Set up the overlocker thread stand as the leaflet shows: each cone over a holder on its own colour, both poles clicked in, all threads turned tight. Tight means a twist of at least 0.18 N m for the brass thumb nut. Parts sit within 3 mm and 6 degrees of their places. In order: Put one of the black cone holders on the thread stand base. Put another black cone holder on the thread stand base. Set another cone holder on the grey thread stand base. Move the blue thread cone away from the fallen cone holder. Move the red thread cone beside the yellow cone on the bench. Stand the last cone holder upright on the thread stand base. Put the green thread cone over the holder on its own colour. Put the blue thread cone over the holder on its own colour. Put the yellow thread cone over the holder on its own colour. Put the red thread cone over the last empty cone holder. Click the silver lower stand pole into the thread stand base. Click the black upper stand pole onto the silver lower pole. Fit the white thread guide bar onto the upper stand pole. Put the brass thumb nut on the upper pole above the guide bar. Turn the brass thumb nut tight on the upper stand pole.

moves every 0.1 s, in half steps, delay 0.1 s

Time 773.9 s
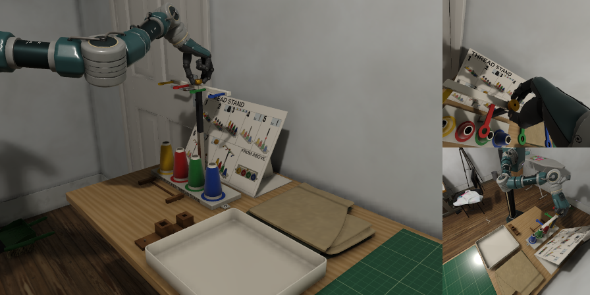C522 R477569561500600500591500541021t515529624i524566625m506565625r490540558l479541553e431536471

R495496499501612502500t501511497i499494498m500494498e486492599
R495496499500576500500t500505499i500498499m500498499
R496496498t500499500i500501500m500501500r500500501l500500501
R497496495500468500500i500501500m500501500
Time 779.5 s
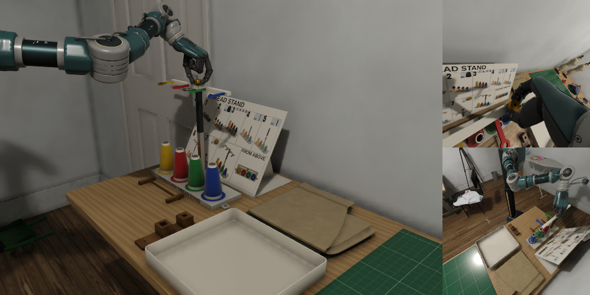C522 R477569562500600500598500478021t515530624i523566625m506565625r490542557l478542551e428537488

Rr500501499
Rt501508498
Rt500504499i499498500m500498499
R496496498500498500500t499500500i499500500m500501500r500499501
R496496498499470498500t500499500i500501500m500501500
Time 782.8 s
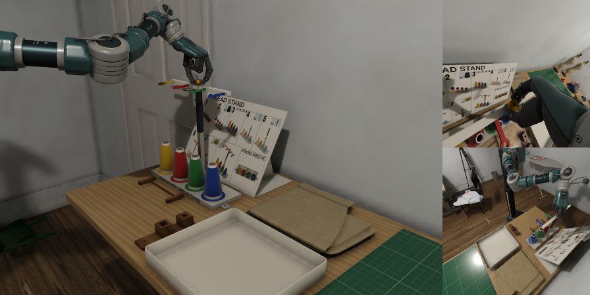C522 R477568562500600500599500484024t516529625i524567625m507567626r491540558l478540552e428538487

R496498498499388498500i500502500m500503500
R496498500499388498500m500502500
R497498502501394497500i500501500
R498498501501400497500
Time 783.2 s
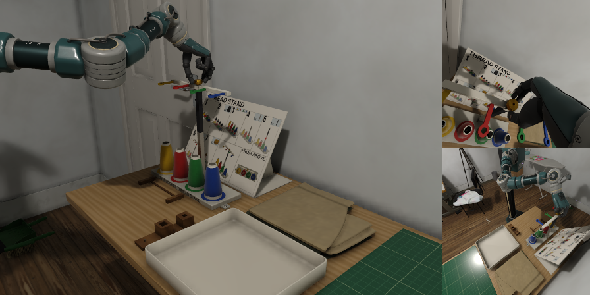C522 R477568561500600499582501557028t516527625i524570625m507570626r491540558l478540552e430537471

R497498499501404497500t500498500r499500501l500500501
R497500499499404498500t499502500i499498500m499497500r499501508l500499507
R497502499499406498500t499505500i499495500m499494500
R497502499499406498500t500505500i500495500
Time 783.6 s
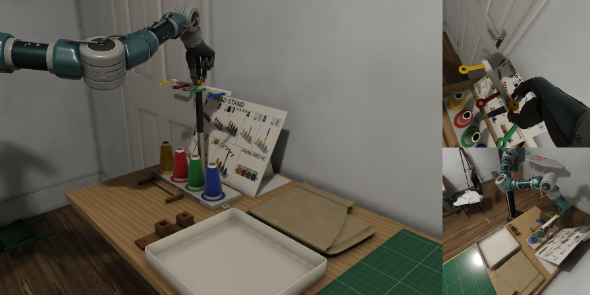C522 R477568561500600499525501597028t515526625i524570625m507569626r490540560l478539554e430538471

R495500499499422498500t500502500i500495500m500499500r500500502
R493498500500458500500t500504499i500497499m500498499
R494498497499506498500t501510497i499496499m500496498r500500498l501501498
R497496495500554500500t501517495i499495498m500493497r500500497e506508436
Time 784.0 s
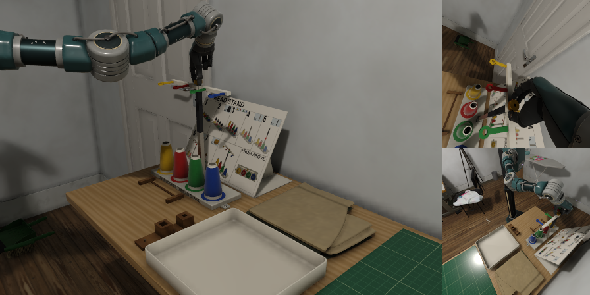C522 R477568562499600500473500596023t515528625i524566626m506566626r490540566l478539559e429535485

R497496495503582501500t502516495r500500497l501501497
R494494497503592501500i499494498m500492497r500500497
R494494501503594501500i499493498m500491497r500500497l501500498
R496494500503598501500t502513496i499492498r500500497l500500498
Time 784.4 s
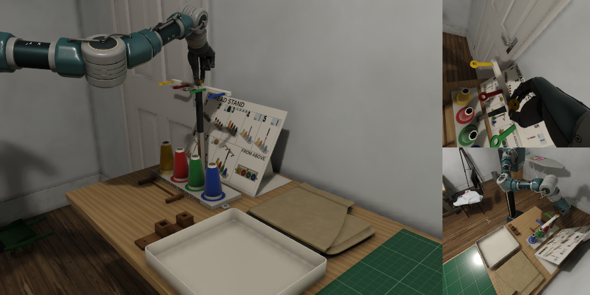C522 R477569561500600499523501597021t515531624i524567625m506566626r490540562l479540556e431537470

R496494500503600501500
R496494500503604501500r500501497l500500498
R496494500502610503500
R496496500502614503500r500501497l500501498
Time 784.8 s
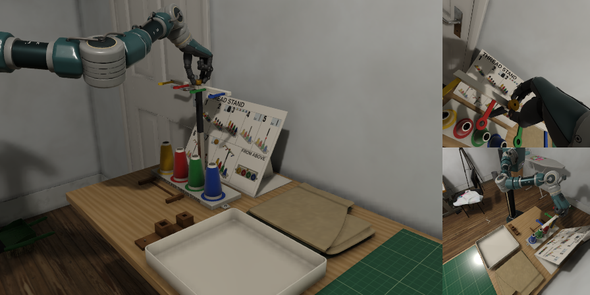C522 R477569561500600499582500557021t515530624i524566625m506566626r490540559l479540554e431537470

R497496499501614502500
R495496499500592500500t501508498i499496499m500495498r500500499
R495496499500550500500t500501500i499500500m500499500r500500501l500499501
R495496496498494501500t500499500i500501500m500501500
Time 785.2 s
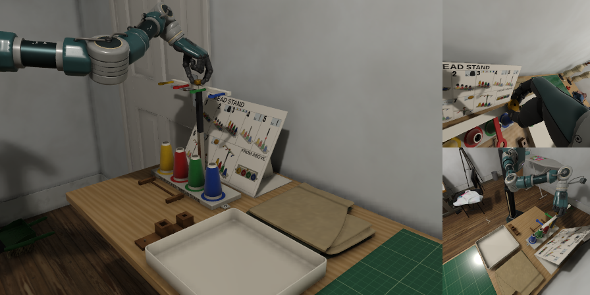C522 R477569562500600500599500484021t515530624i524566625m506565625r490541557l478541552e428538487

R497496495498436501500t500499500i500502500m500502500r500500501
R498496497499400498500t500499500i500502500m500502500
R498496497500388496500t500498500i500502500m500503500
R497498499501388497500m500502500
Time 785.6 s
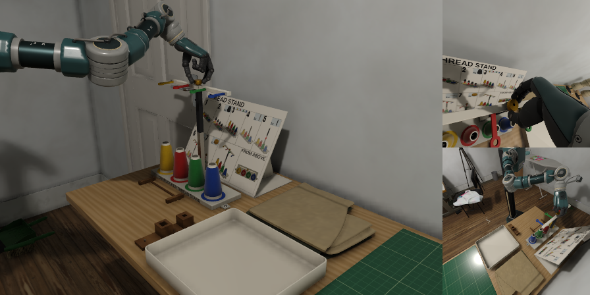C522 R477568561500600499598500518025t515528625i524569625m506568626r490541558l478540553e430538478

R497498502499394498500
R497498502499400498500e501492478
R497500499501402497500t500499500r500500501l501500501
R498500497501404497500t500502500i500499500m500498500r500499507l501499506
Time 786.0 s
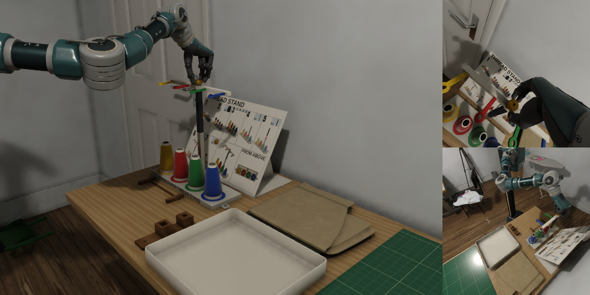C522 R477568561500600498558501582029t515526625i524570625m506570626r490541558l478540553e431537468

R497500499499406498500t500505500i500495500m500494500r500499508l501499506
R498500501499406498500l500500505
R494502501499420498500t500505500i500494500m500499499
R492500498500456500500t500504499i499497499m500498499
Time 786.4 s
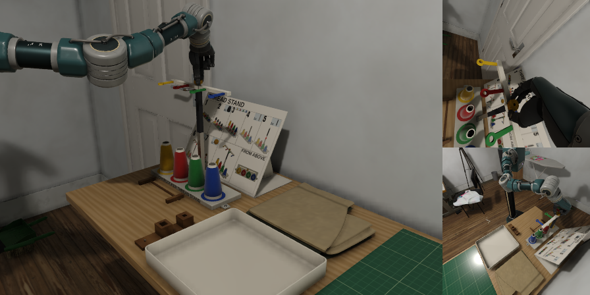C522 R478568561500600499492501600023t515529625i524568626m506566626r490540566l479539559e430537478

R494498497500500500500t501510497i499496499m500496498r500501498l500500498
R497496495500548500500t502515495i499495498m500493497r500500497l501500497
R497496495502580499500t502515495m500493497
R495494496503592501500i499493498m500492497r500500497l501501497
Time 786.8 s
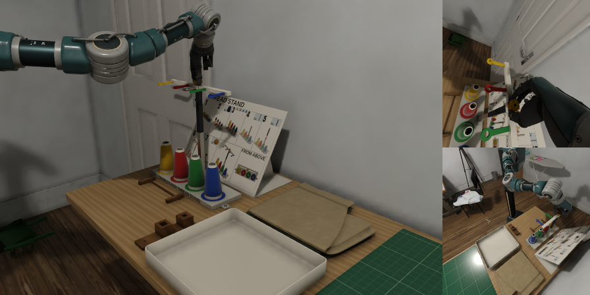C522 R477568561500600499488501599021t515530624i524566625m506566625r490540564l479539558e430537479

R493494500503594501500m500491497r500500497e503496454
R494494501503598501500l500500498
R496494500503600501500r500500497l500500498
R496494500504604502500
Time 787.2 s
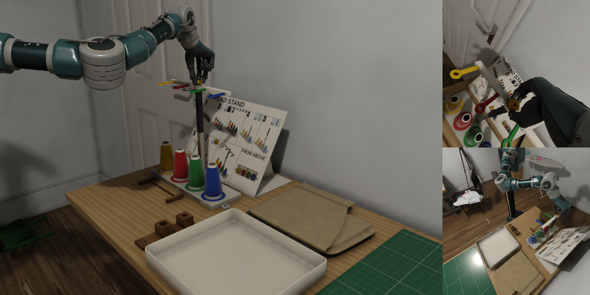C522 R477569561500600499554501584021t515530624i524566625m506566625r491540561l479540555e431537468

R496494500502608503500r500500497l500501498
R496494500502612503500
R497496499501614502500
R495496499501598502500r499501499l500501498
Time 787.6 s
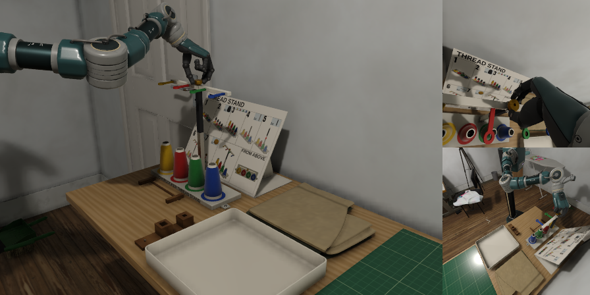C522 R477569561500600500598501522021t515530624i524566625m507566625r491540558l479540553e430538477

R494496497500556500500
hold
Rt502515496m499492498r500501499
hold
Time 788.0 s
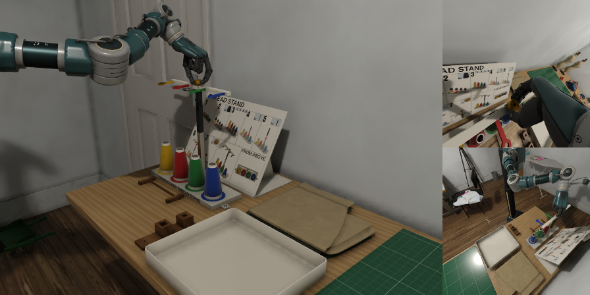C522 R477569561501600500597499477021t515530624i524566625m507565625r490541557l478541551e428539489

Rt500509498i499496499m500496499
R496496498t500502500i500499500m501499500r500500501
R496496498498482501500t500499500i500501500m501501500r500499501
R496496498500440500500t500499500i500502500m500502500
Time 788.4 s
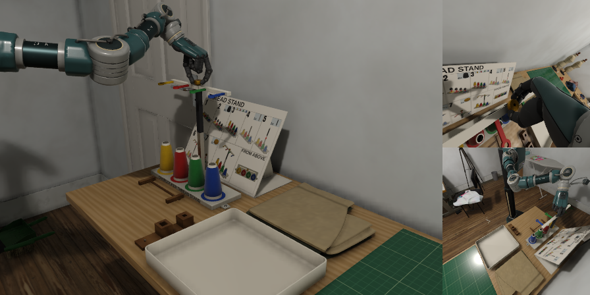C522 R477568561501600500597499477022t516529625i524566626m506565626r490541557l478541551e427539489

R498496497499404498500t499498499m500502499e515498415
R498496497499388498500i500502499m500502499
R497498499499388498500i500501500
R497498502501392497500t500499500
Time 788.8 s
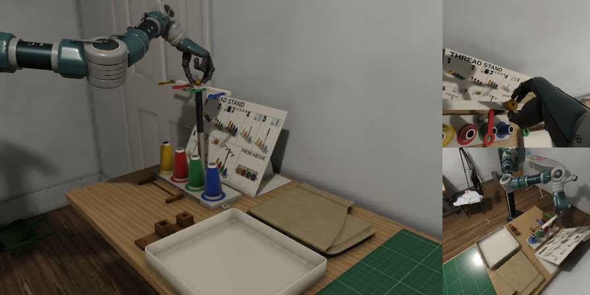C522 R477568561500600499594501535026t515527624i524569625m507568625r490541557l478541551e430538475

R497498502501398497500
R497500499501402497500
R499500498501406497500t500499501i500499500r500500502l500499503
R497500499499406498500t500504501i500494500m500496501r500500509l501498509
